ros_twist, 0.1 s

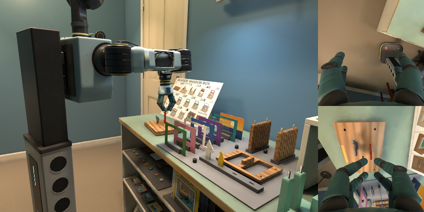R 509 -67 938, -3 -14 -99, 91 -41 3, 13, tips 19 -15 131, 19 14 131, -19 15 131, -19 -14 131. L 385 422 1132, 0 0 -100, 0 -100 0, 112, tips 19 66 131, 19 -66 131, -19 -66 131, -19 66 131. Base. Camera -343 -822 1203, 70 68 -21, 69 -72 2

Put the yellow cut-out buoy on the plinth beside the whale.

right_twist: {linear: {x: -0.063, y: -0.140, z: 0.080}, angular: {x: -0.02, y: 0.03, z: 0.09}}
right_gripper: {position: 0.013}
right_thumb: {thumb_x: 0.000, thumb_y: 0.000, thumb_z: 0.000}
right_index: {index_x: 0.000, index_y: 0.000, index_z: 0.000}
right_middle: {middle_x: 0.000, middle_y: 0.000, middle_z: 0.000}
right_ring: {ring_x: 0.000, ring_y: 0.000, ring_z: 0.000}
left_twist: {linear: {x: 0.000, y: 0.000, z: 0.000}, angular: {x: 0.00, y: 0.00, z: 0.00}}
left_gripper: {position: 0.112}
left_thumb: {thumb_x: 0.000, thumb_y: 0.000, thumb_z: 0.000}
left_index: {index_x: 0.000, index_y: 0.000, index_z: 0.000}
left_middle: {middle_x: 0.000, middle_y: 0.000, middle_z: 0.000}
left_ring: {ring_x: 0.000, ring_y: 0.000, ring_z: 0.000}
cmd_vel: {linear: {x: 0.000, y: 0.000}, angular: {z: 0.00}}
